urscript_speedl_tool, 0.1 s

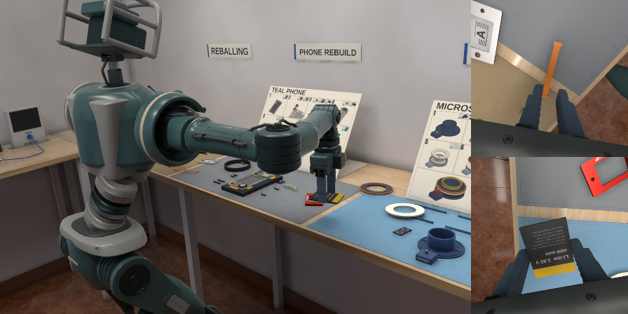R 205 476 1103, 0 100 0, 51 0 86, 57. L -241 493 1603, 0 100 0, -42 0 -91, 20. Base. Camera 1380, -2 31 95, 100 8 0

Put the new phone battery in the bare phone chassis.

speedl(in_tool([0.248, 0.160, 0.003, -0.02, -0.03, -1.12]), a=5) # right
rq_move(146) # right
speedl(in_tool([-0.001, -0.008, 0.029, 0.00, 0.00, 0.00]), a=5) # left
rq_move(209) # left
set_base([0.000, 0.000, 0.00])
